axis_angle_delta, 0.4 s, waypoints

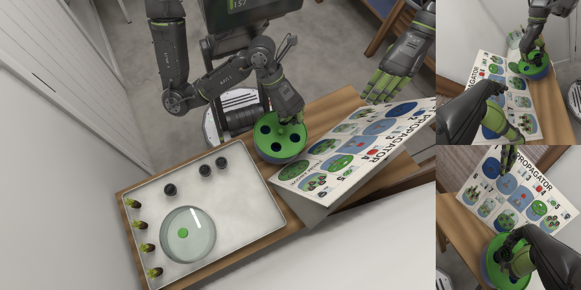R 339 23 127, 0 1 -100, 88 48 0, 33, tips 15 22 124, 24 69 125, 6 70 125, -10 42 59, -22 41 53. L 363 249 218, 1 1 -100, -60 80 0, 96, tips 15 12 123, 21 -106 124, 4 -106 125, -13 -107 122, -28 -104 102. Base. Camera 654 -213 811, -38 2 -93, 27 96 -9

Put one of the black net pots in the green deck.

right position: 0.0 0.0 -2.6; rotation: -0.19 -0.16 -0.97 0.6; gripper: 1.9; thumb: 0.0 0.4 0.0; index: -0.1 -0.2 0.0; middle: 0.0 -0.3 -0.1; ring: 0.0 -0.1 0.1; little: 0.0 0.0 0.0
left position: 0.1 -0.1 0.0; rotation: 0.10 0.28 0.96 0.3
base: 0.0 0.0 -0.1
